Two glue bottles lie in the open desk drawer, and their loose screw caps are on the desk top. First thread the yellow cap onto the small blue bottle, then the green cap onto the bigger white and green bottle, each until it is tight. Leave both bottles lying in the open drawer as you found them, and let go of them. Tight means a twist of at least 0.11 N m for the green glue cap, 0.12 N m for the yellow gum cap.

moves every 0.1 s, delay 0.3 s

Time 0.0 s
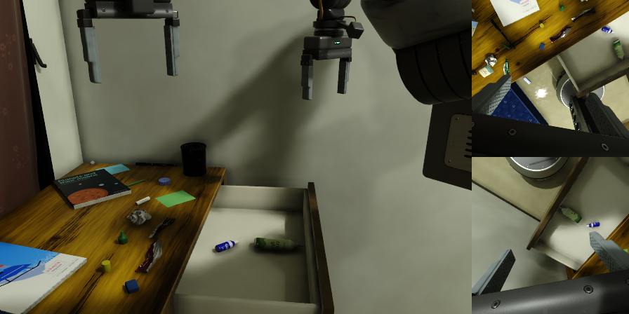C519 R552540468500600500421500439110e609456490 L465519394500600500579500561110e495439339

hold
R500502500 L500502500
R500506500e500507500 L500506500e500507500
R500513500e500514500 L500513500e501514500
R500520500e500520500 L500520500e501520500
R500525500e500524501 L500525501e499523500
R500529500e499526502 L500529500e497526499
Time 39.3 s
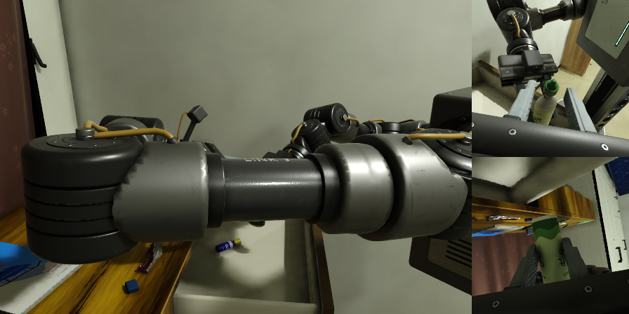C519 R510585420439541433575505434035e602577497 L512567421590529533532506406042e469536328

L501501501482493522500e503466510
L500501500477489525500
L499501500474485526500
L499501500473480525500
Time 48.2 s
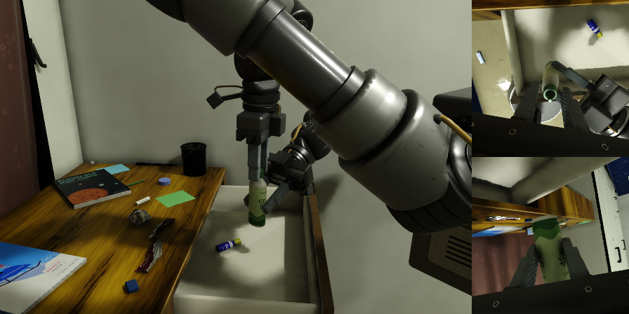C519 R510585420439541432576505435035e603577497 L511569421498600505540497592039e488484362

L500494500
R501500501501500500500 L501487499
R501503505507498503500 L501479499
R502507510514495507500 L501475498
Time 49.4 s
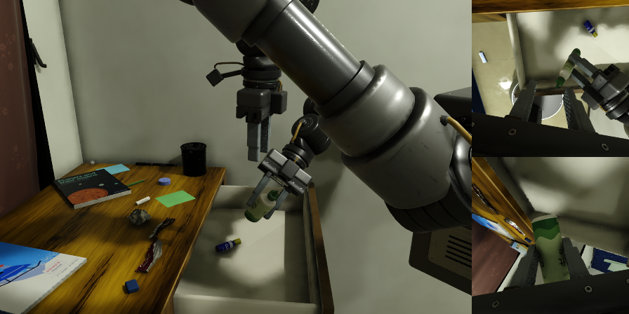C519 R512597437441566453578561487035e603562503 L512559420498600505540497591040e491480359

R506523538543466502500
R506523538543464499500
R506523537540464496500
R507525533535467495500
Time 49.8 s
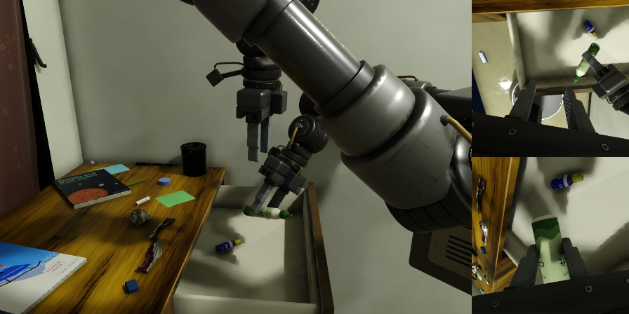C519 R514607452448582477560555558035e601546504 L512559420498600505540497591040e491480359

R508529524525475495500
R508534515516484496500
R508537506508492498500
R508536502
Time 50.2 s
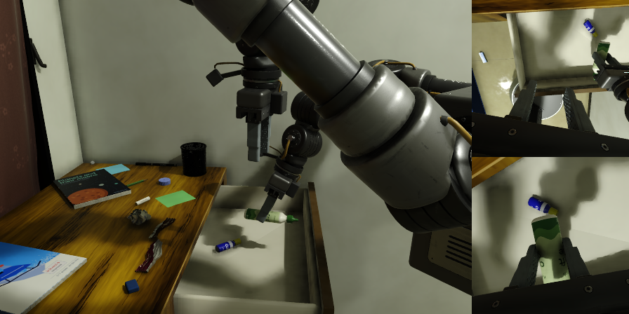C519 R517617467458591500523510597035e596536498 L512559420498600505540497591040e491480359

R506529500
R504520499
R502511499
R501506500
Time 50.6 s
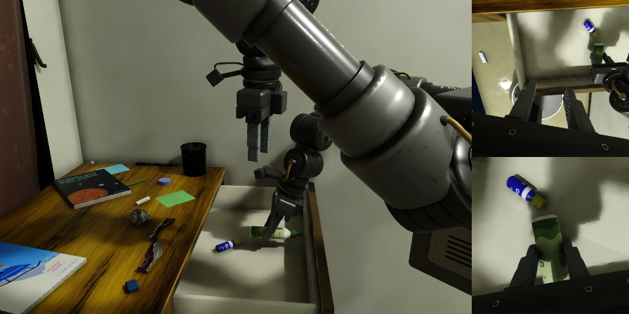C519 R520631469460592506513500599035e594542497 L512559420498600505540497591040e491480359

hold
hold
hold
R501500499500500500521
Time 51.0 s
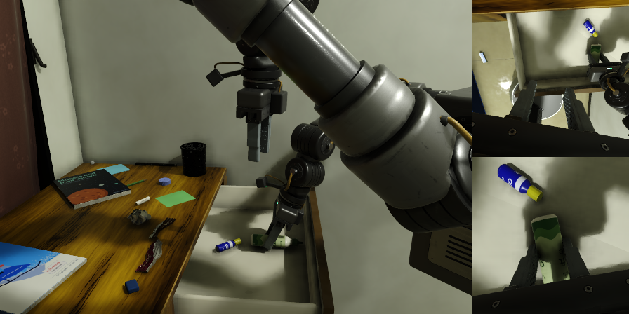C519 R520636469460592506513500599035e595547497 L512559420498600505540497591040e491480359

hold
hold
hold
R500499500
R502494500e500492501
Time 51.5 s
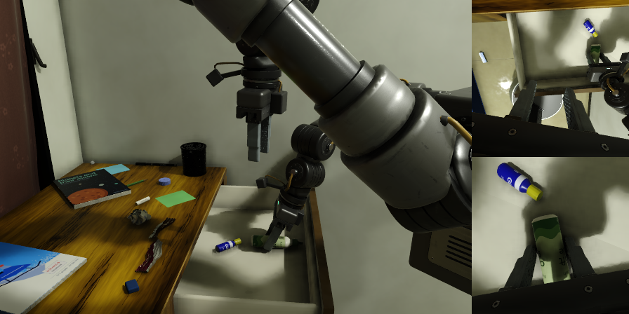C519 R521636469460591506513500599051e595547497 L512559420498600505540497591040e491480359

R506486499
R511474499
R514463498
R514453498
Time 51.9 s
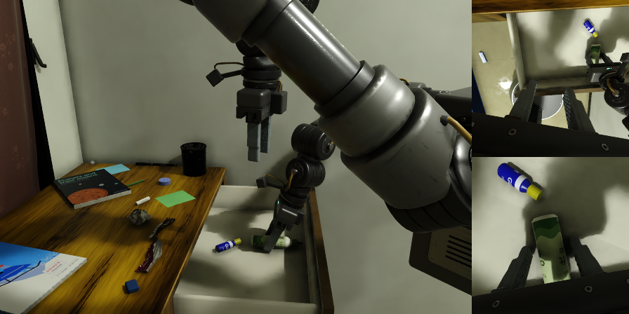C519 R521635469460592505513500599056e595546497 L512559420498600505540497591040e491480359

R511448498
R506445499
R502448500
R500461499
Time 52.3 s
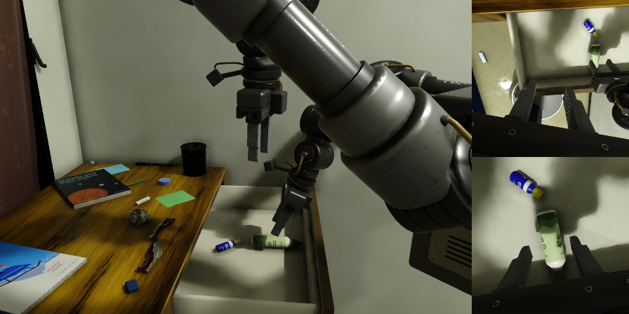C519 R526622468460591506513500599056e598536500 L512559421498600505540497591040e491480359

R500477499
R500490500
hold
hold
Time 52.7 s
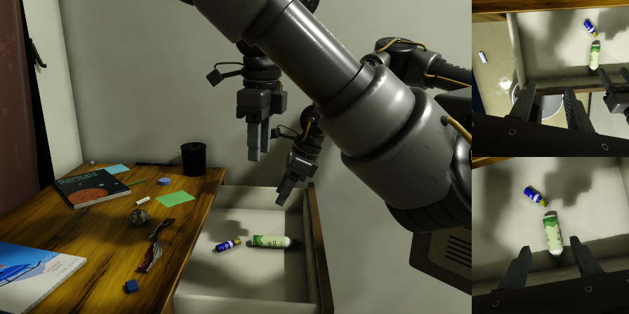C519 R527602468460591506513500599056e602522500 L512559420498600505540497591040e491480359

hold
hold
hold
hold
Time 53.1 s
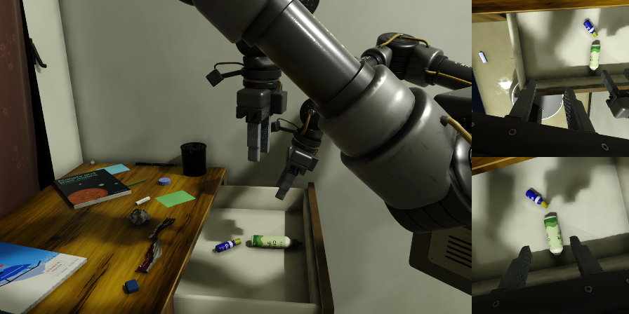C519 R527599468460591506513500599056e602520500 L512559420498600505540497591040e491480359

hold
hold
hold
hold
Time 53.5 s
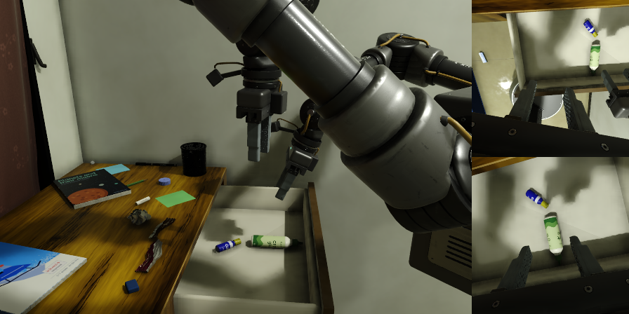C519 R527599468460592506513500599056e602520500 L512559420498600505540497591040e491480359

hold
hold
hold
hold
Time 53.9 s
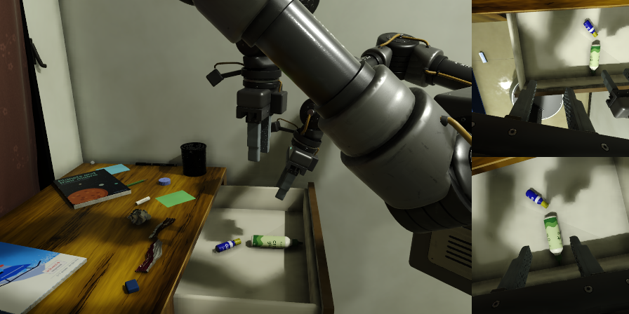C519 R527599468460592506513500599056e602520500 L512559420498600505540497591040e491480359

done
